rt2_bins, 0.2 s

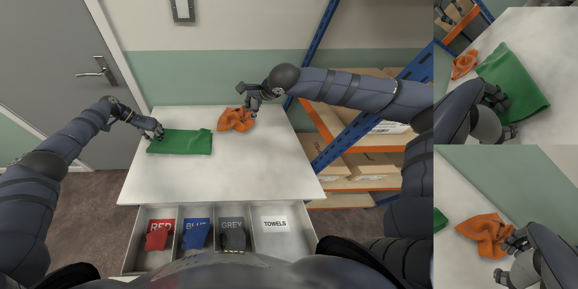R 572 -183 972, 0 0 -100, 100 8 0, 33, tips 15 23 124, 21 71 125, 4 71 125, -13 71 122, -28 73 109. L 602 252 817, -1 -9 -100, 13 99 -9, 30, tips 15 -24 124, 21 -69 125, 4 -68 125, -12 -66 122, -27 -69 109. Base. Head -5 52. Camera 125 -7 1355, 61 -5 -79, -9 -100 0

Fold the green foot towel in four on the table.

0 128 128 128 128 128 128 168 128 128 128 128 128 128 128 128 128 128 128 128 128 128 128 128 126 127 128 128 128 197 128 125 128 128 130 128 128 130 128 128 131 128 128 131 128 128 128 128 128 128
